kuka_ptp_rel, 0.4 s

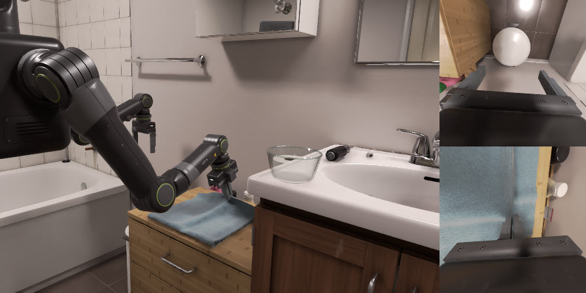R joints 28 10 84 9 -90 96, 627 -260 67, 37 0 -93, 93 0 37, 4. L joints 49 11 68 14 -116 8, 640 235 156, 0 0 -100, 0 100 0, 110. Torso joints 568. Camera -243 -932 479, 75 62 -21, 64 -77 3

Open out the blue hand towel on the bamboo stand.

R: PTP_REL {A1 -13.73, A2 -2.14, A3 15.84, A4 -3.39, A5 13.44, A6 -0.76}
R: GRIP(6.0)
L: PTP_REL {A1 0.03, A2 -0.01, A3 -0.10, A4 -0.01, A5 0.05, A6 -0.01}
